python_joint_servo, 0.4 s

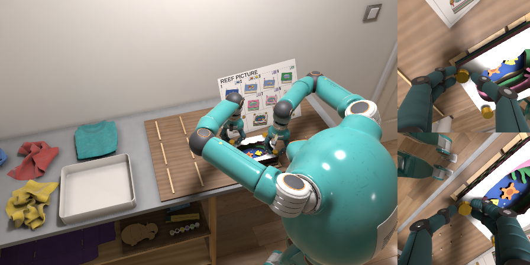R joints 78 49 -61 137 84 -98 81, 284 -96 102, -2 1 -100, 93 36 -1, 25, tips 0 -21 145, 12 21 146, -12 21 147. L joints 102 32 -83 88 -86 81 -77, 462 -12 101, 0 -1 -100, -90 -44 0, 26, tips 0 22 146, 12 -21 147, -12 -22 147. Torso joints 468. Base. Camera -181 785 1174, 52 -48 -71, -70 -71 -4
right.servo_j([1.362, 0.852, -1.071, 2.385, 1.471, -1.710, 1.408])
right.gripper.move(0.025)
right.move_thumb(0.000, -0.021, 0.145)
right.move_index(0.012, 0.021, 0.146)
right.move_middle(-0.012, 0.021, 0.147)
left.servo_j([1.778, 0.564, -1.440, 1.537, -1.498, 1.412, -1.350])
left.gripper.move(0.026)
left.move_thumb(0.000, 0.022, 0.146)
left.move_index(0.012, -0.021, 0.147)
left.move_middle(-0.012, -0.022, 0.147)
torso.move(0.468)
base.move(0.000, 0.000, 0.000)

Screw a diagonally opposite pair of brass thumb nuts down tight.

right.servo_j([1.383, 0.872, -1.104, 2.380, 1.480, -1.678, 0.441])
right.gripper.move(0.026)
right.move_thumb(0.000, -0.022, 0.145)
left.servo_j([1.797, 0.555, -1.474, 1.519, -1.479, 1.387, -0.403])
left.move_index(0.012, -0.021, 0.146)
left.move_middle(-0.012, -0.021, 0.147)
torso.move(0.469)
